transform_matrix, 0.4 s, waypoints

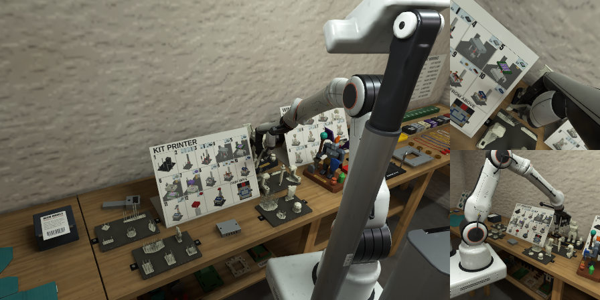R 675 33 142, 2 0 -100, 93 37 2, 0, tips 22 58 176, 34 76 178, 9 78 178, -14 60 79, -31 59 72. Base. Camera -434 507 853, 83 -22 -51, -22 -97 6
matrix: -0.374 0.927 0.017 0.675 0.928 0.374 0.003 0.033 -0.004 0.016 -1.000 0.142; gripper: 0.000; thumb: 0.022 0.058 0.176; index: 0.034 0.076 0.178; middle: 0.009 0.078 0.178; ring: -0.014 0.060 0.079; little: -0.031 0.059 0.072
base: 0.000 0.000 0.000

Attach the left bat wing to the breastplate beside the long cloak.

matrix: -0.375 0.927 0.013 0.675 0.927 0.375 0.002 0.033 -0.003 0.013 -1.000 0.147; thumb: 0.024 0.074 0.170; index: 0.032 0.067 0.175; middle: 0.008 0.069 0.173; ring: -0.015 0.062 0.078; little: -0.030 0.059 0.072
